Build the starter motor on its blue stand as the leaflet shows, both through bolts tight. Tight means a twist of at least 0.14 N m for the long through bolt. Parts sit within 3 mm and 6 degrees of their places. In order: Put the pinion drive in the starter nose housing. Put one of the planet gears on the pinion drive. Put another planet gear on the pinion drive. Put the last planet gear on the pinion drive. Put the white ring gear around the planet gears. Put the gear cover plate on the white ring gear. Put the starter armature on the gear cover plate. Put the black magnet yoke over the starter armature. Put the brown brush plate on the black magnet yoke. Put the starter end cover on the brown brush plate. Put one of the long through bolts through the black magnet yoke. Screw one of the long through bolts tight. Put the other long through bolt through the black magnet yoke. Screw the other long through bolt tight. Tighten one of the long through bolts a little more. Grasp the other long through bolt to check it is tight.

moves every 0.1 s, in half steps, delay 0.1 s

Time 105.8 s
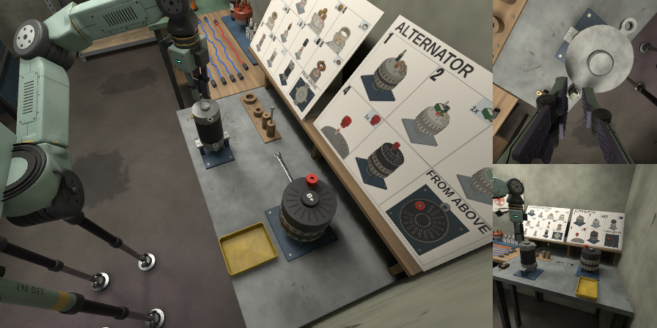C555 R460616393500600500448500415016e374581394

R500500500497522499500e506516508
R500500500499558498500
R500500500500592500500
R500500500500608500500e506514506
R500500500500610500500e496496498
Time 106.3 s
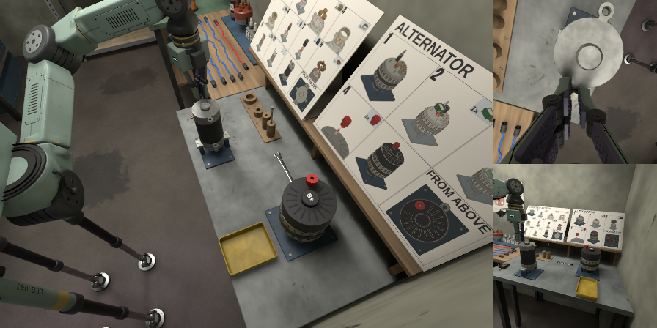C555 R460616394500600500419500441007e375585396

R501500502501612497500e497498499
R501500502499614498500e500500500
R503500501500610500500e503502501
R502500499502612499500e498494497
R502500499501612497500e501504502
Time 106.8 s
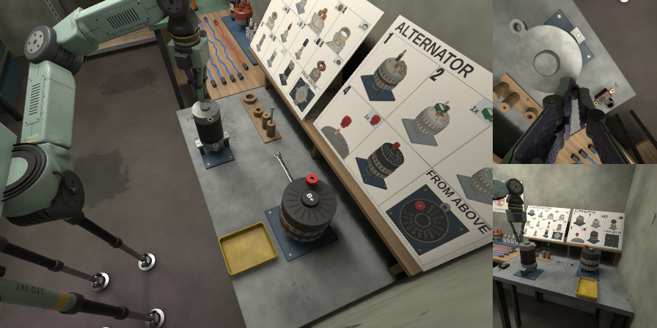C555 R460616394500600499408500538006e375585396

R502500499499612498500e500500500
R502500499500612500500e502506503
R502500499500612500500e500498500
R502500499499614498500e500500500
R502502499499614498500e499496498
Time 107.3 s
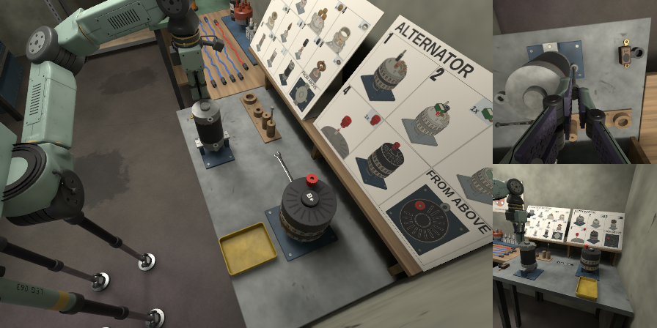C555 R460616394500600500484500599006e376585396

R502502499500612500500e503502501
R501502497500610500500e500500500
R501502497500612500500e502508503
R501502497500612500500e500500500
R501502497500610500500e501504502
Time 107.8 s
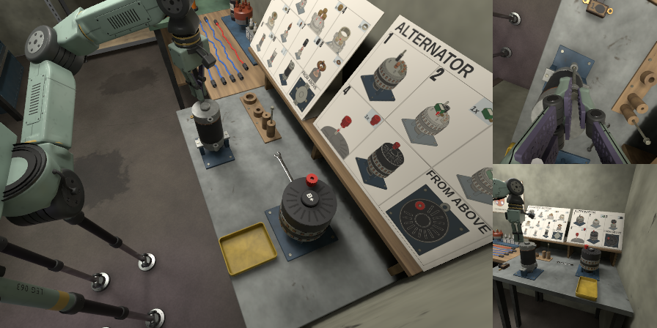C555 R461616394500600500577500564006e376586396

R501502497500610500500e500500500
R499502498498614501500e499496498
R499502498500612500500e500500500
R499502498500612500500e500500500
R499502498500612500500e501504502
